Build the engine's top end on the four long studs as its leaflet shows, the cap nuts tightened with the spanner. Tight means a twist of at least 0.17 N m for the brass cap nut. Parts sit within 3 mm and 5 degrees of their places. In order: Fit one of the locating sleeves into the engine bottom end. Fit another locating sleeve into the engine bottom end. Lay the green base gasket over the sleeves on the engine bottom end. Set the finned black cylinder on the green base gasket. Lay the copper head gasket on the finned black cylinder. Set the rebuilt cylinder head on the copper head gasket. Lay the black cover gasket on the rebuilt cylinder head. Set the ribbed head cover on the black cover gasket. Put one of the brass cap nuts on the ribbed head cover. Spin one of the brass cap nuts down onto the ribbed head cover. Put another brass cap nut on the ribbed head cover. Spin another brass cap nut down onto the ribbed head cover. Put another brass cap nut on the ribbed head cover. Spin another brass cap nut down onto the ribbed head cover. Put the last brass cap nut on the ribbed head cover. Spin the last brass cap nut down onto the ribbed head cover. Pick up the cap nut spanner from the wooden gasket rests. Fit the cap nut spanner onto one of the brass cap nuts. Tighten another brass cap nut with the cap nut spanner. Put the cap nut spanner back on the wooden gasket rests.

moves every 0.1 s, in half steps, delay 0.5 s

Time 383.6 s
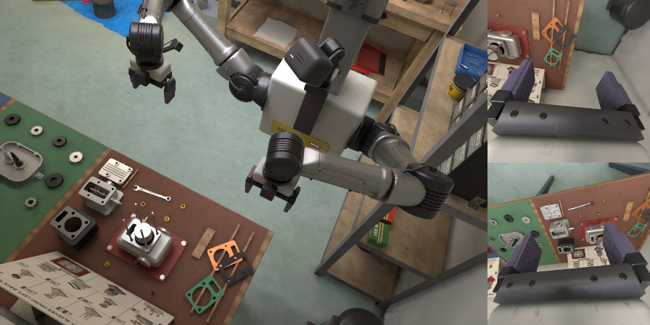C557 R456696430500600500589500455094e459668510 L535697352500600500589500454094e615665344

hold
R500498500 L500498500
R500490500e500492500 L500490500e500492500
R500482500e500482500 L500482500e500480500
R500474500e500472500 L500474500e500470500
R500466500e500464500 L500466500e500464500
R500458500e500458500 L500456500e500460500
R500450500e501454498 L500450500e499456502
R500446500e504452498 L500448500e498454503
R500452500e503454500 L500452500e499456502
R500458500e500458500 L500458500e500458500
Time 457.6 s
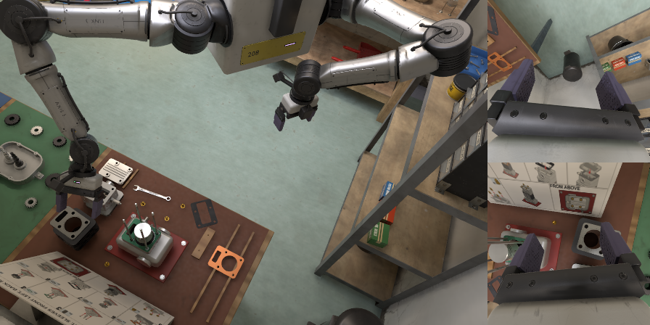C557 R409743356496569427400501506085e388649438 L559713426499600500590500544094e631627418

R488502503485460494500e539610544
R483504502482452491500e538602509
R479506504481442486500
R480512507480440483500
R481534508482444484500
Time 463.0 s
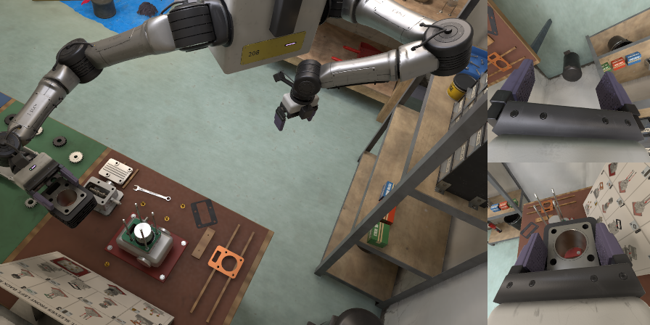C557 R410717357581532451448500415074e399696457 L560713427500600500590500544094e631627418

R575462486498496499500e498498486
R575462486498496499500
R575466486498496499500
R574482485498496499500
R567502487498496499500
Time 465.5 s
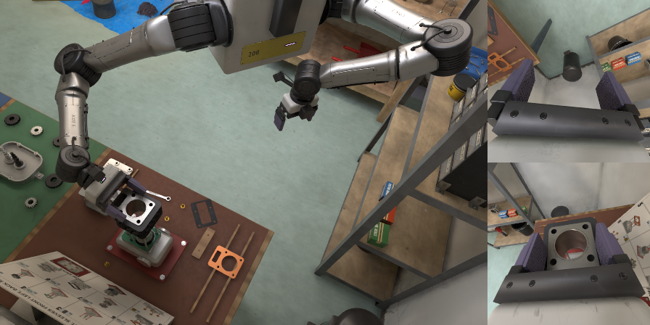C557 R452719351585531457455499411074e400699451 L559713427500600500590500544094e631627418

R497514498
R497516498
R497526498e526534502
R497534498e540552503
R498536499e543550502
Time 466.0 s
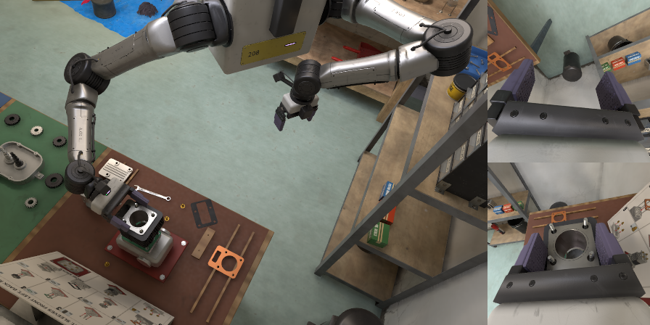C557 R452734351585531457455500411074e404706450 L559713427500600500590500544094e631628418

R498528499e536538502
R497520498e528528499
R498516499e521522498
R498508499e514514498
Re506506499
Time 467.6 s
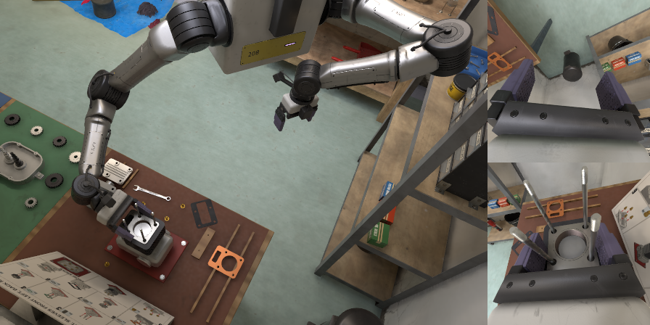C557 R452748350585531457455500411080e416719450 L559713426500600500590500544094e631627418

R472426514500500500500e447436518
R484408508
R495398504
R499406502
R500428500
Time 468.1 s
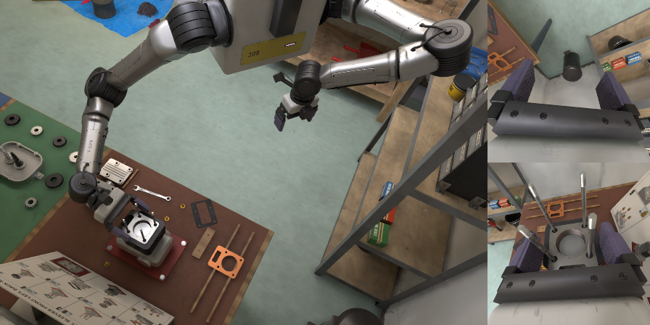C557 R449744352585531457455500411086e410713452 L559713426500600500590500544094e631628418

R500456500
hold
R500496500
hold
hold
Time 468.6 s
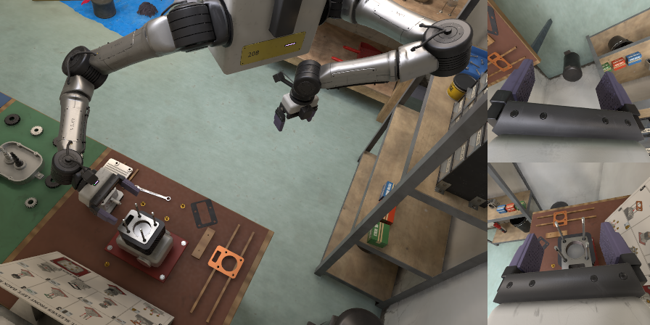C557 R446721354585531457455500411086e401700455 L559713426499600500590501544094e631628418

hold
R497494498500502497500
R495484494502508494500
R492472491506512489500e494486505
R488460489508516483500e486474505
R485450484508520479500e484468505
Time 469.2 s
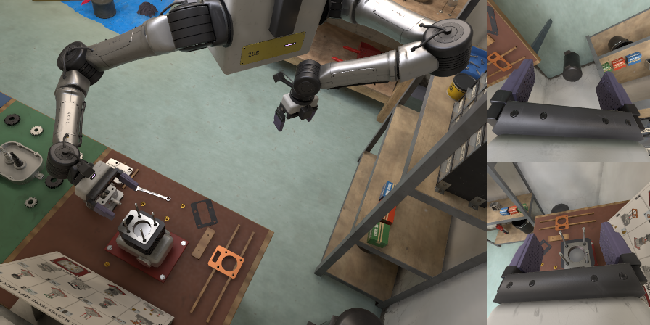C557 R446717354585531457455500411086e400699455 L559713426500600500590500544094e631628418

R480440480512524474500e481462506
R478432476516526469500e479454504
R478424473519530464500e478448503
R477422470523532460500e478444503
R477422468526534455500e478440499
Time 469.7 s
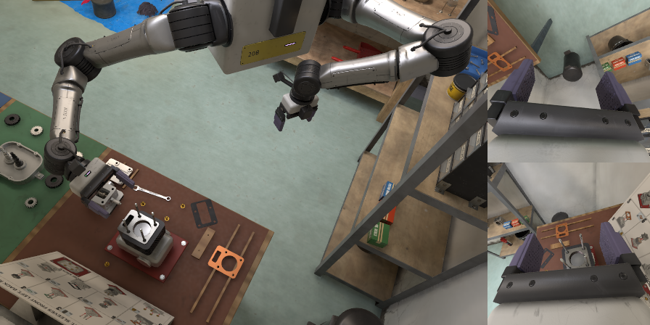C557 R443708351582523448445510417086e398694456 L559713426499600500590500544094e631628418

R477424463530536450500e479434494
R479432462535538446500e481432488
R481444461539538444500e482430487
R486458462543538442500e486430479
R492476464549540441500
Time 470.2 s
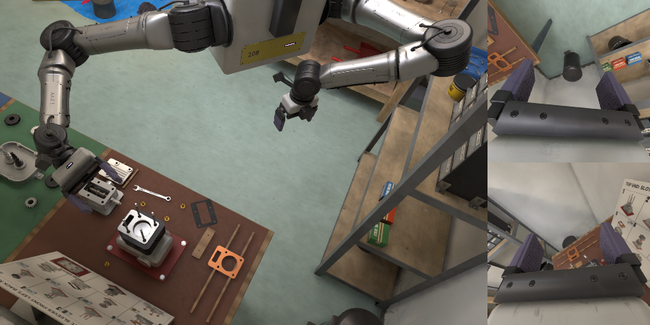C557 R437689343571509430434545440086e392680457 L559713426499600500590500544094e631628418

R498496469556540442500
R505516476559542444500
R508536486561544451500
R510554497564544458500e501450458
R510568510565542466500
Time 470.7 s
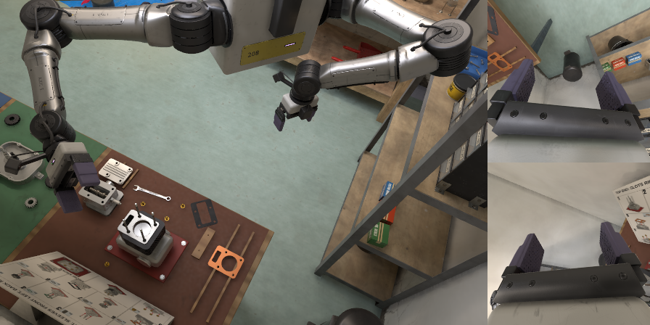C557 R433676333545509411457589487086e388661452 L559713426499600500590500544094e631628418

R509576524565540476500
R510582537566538485500
R510580550566534492500
R515574561565530493500
R517564568562526497500e507484460
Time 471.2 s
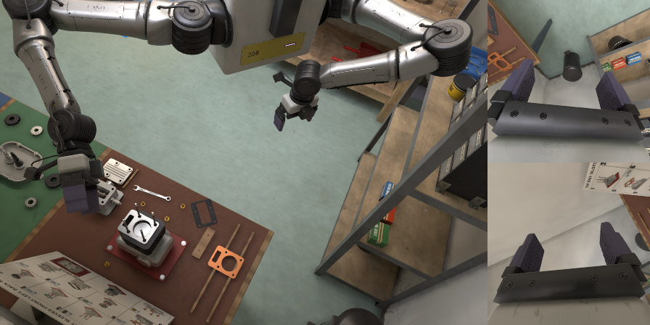C557 R434686331521546414506588548086e387646441 L559713426500600500590500544094e631628418

R517554570558520499500e510486460
R517544570554516501500e509488464
R517536568549514501500e507496470
R515526561540512503500e507500478
R513518552535508503500e506498479
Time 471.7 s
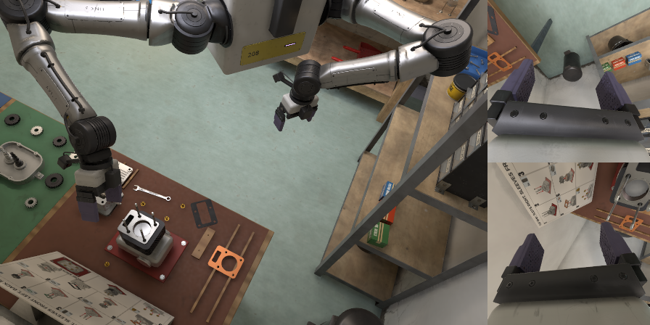C557 R438706345505587451533545583086e389640430 L559713426500600500590500544094e630627418

R509510542529506502500
R507504528520504500500
R504504515512502501500
R502502507
hold
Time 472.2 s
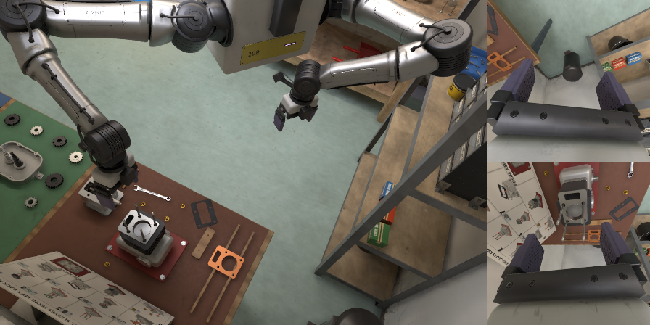C557 R442715362500599490544509589086e391638422 L559713426500600500590500544094e631628418

hold
R523512492500500500497
R549526484
R575538473
R591544468
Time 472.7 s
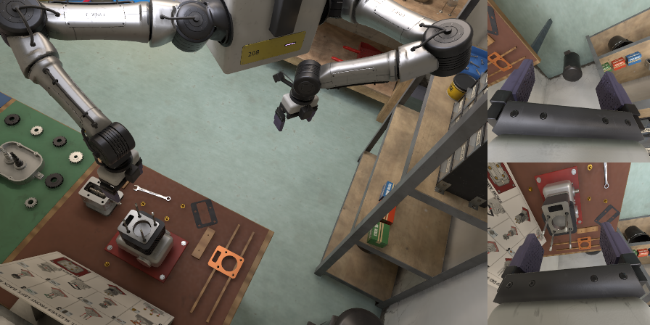C557 R443716366499600500546500589086e392638421 L559713426500600500590500544094e630627418

R599548467
R602550466
R601550465
R599550467
R597556467
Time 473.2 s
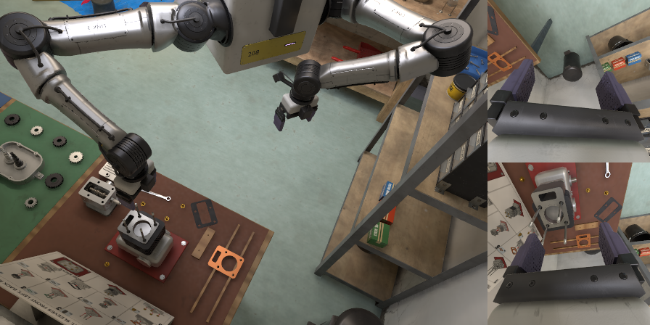C557 R457723361499600500546500589083e396648406 L559713426500600500590500544094e630627418

R593562469
R584574471
R574584475
R560596480
R546602485
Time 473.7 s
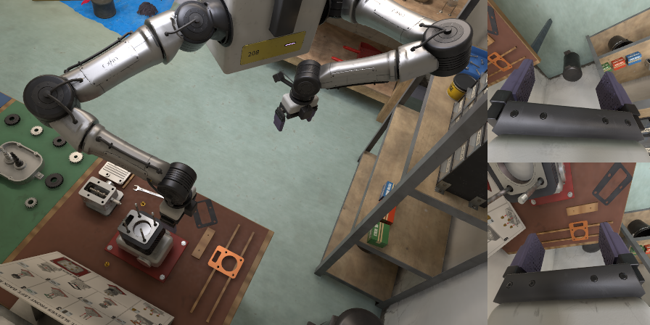C557 R484737352499600500546500589083e413668384 L559713426500600500590500544094e630627418

R530608490e553554489
R518606493
R507588498
R500562500
R496532499
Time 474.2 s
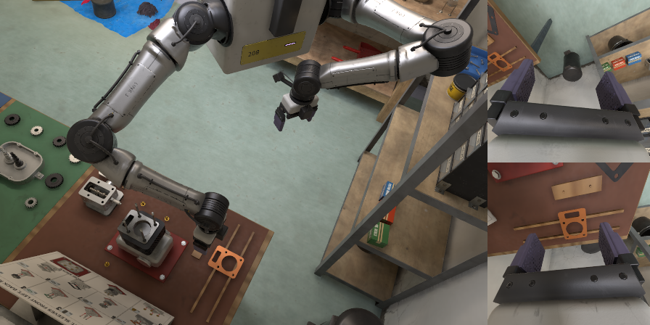C557 R503760346499600500546500589083e432686374 L559713426500600500590500544094e630627418

R497510498
hold
hold
R500520500
R498538499500498497500
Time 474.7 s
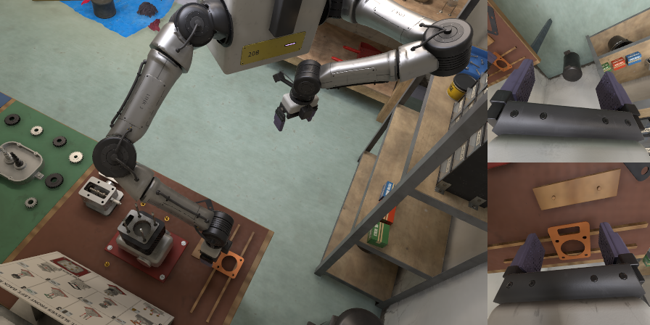C557 R505780345499600500546500589083e440696374 L559713426500600500590500544094e630627418

R500540500
R500528500
R500514500
hold
hold
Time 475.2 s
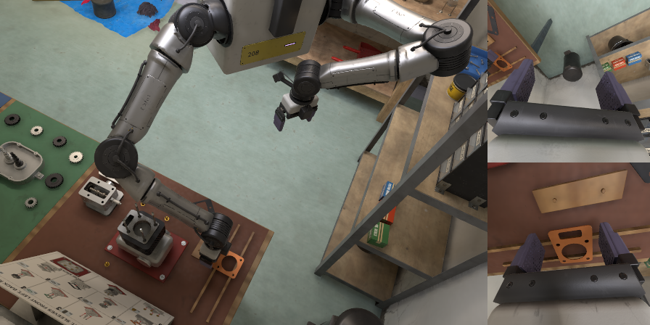C557 R505784345500600500545500589083e441698375 L559713426500600500590500544094e631627418

R500500500500500500494
hold
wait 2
R500500500500500500494
hold
R500500500500500500494
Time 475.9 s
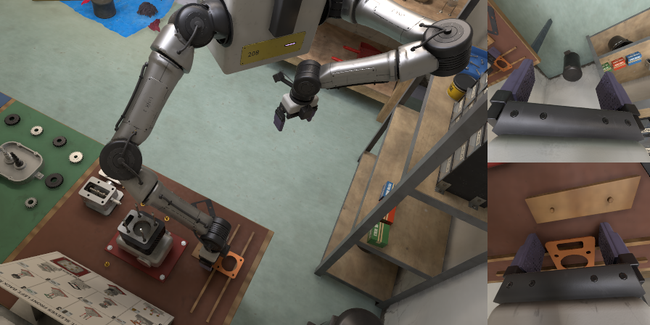C557 R505788345500600500545500589083e442699376 L559713426500600500590500544094e631627418

hold
R500500500500500500494
hold
hold
R500474500
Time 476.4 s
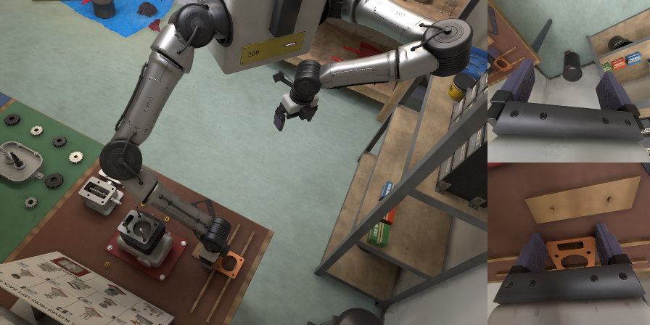C557 R505788345500600500545500589073e442699376 L559713426500600500590500544094e631627418

R500446500
R500416497
R498398499e470448487
R498386499
R496384499
R488386503
R474388505
R454394508
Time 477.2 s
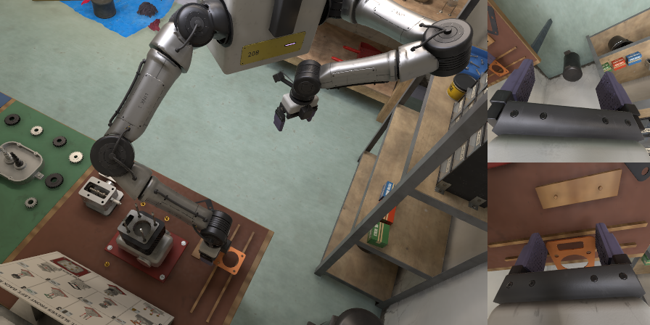C557 R505772345500600499545500589073e436692374 L559713426499600500590500544094e631627418

R436404512
R416420515
R405436517
R396454520
R390466520
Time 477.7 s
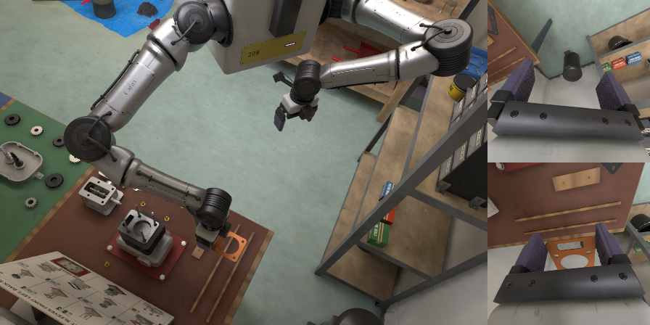C557 R499742346500600499545500589073e425677375 L559713426499600500590500544094e631627418

R387472521
R387474521
R387476521
R388480519
R400500518e474456565
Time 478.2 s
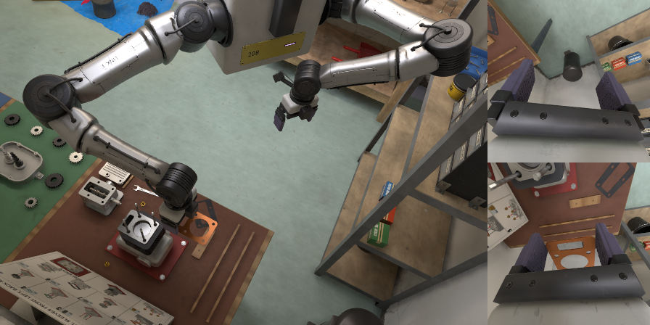C557 R474726351500600500545500589073e406660391 L559713426499600500590501544094e631627418

R418520513e483476547
R453532510
R482534504
R497522500
R500508500
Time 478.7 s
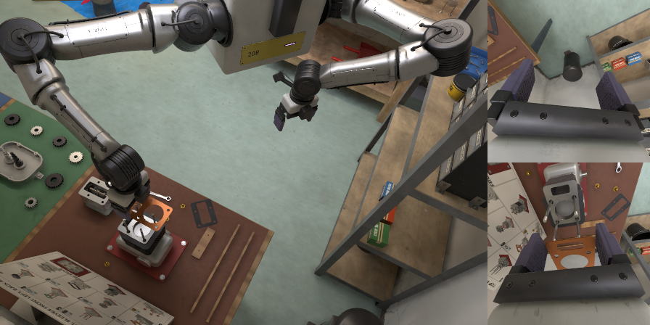C557 R445722356500600500545500589073e394644412 L559713426499600500590501544094e631627418

hold
hold
hold
R502504501
R500510500499500502500
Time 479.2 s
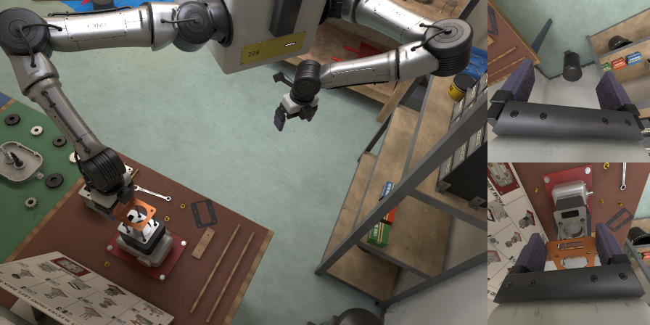C557 R438728357500600500545500589073e393643414 L559713426500600500590500544094e631627418

R500516500
R500520500
R500524500
R500538500
R500554500
R500564500
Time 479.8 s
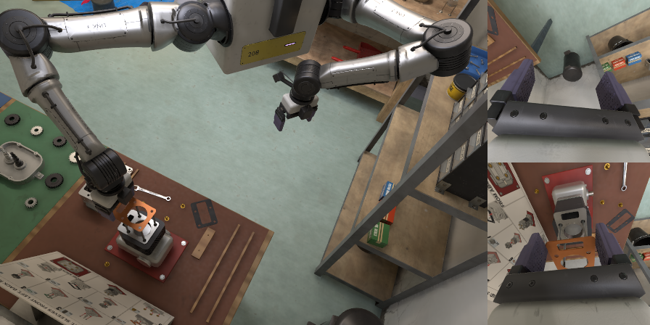C557 R438730357499600499545501589073e394644413 L559713426500600500590500544094e630627418

R500566500
R500550500
R500534500
R500524500
R500518500
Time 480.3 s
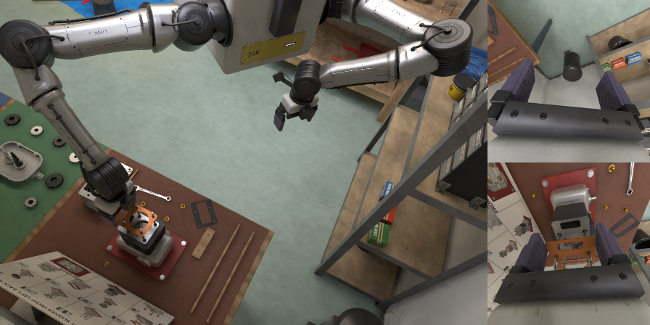C557 R438742357500600500545501589073e395648408 L559713426500600500590500544094e630627418

R500510500
hold
hold
hold
R500500500500500500513
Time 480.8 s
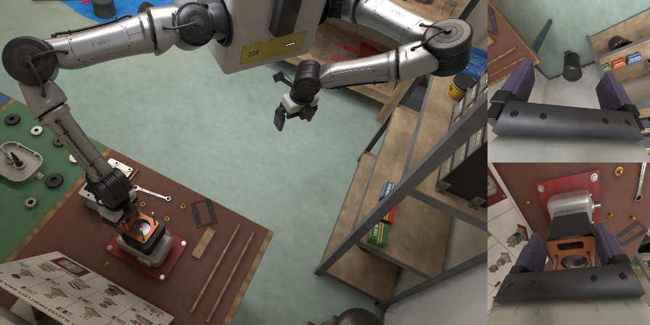C557 R439751357500600499545501589073e397652404 L559713426500600500590500544094e630627418

hold
hold
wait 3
R499484502
R498456503
R477454520500498500500
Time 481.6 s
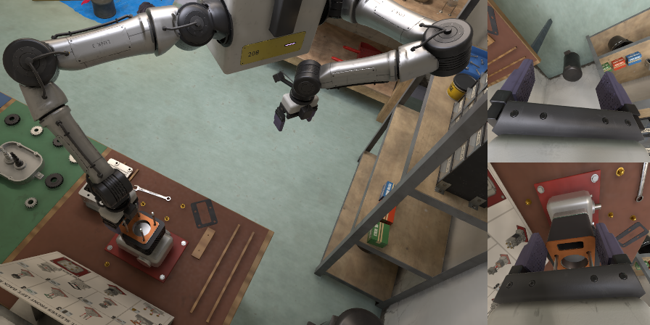C557 R438752357499600499545501589082e397652404 L559713426500600500590500544094e630627418

R445480554
R421510579503498500500
R415530584501498498500e485462551
R415538581500498500500e489470542
R416540582500498500500
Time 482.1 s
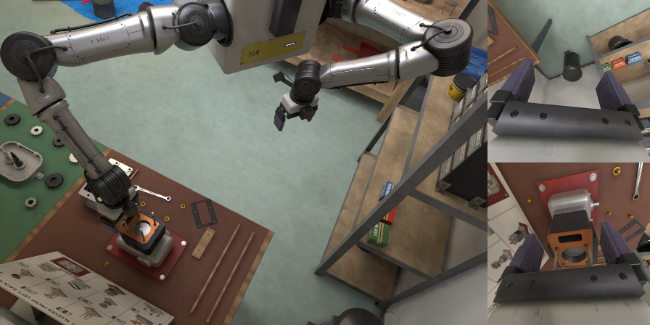C557 R437745359499600499544501590086e395648408 L559713426500600500590500544094e631627418

R417546581
R422556574500498500500
R441560559
R468558533
R489542512
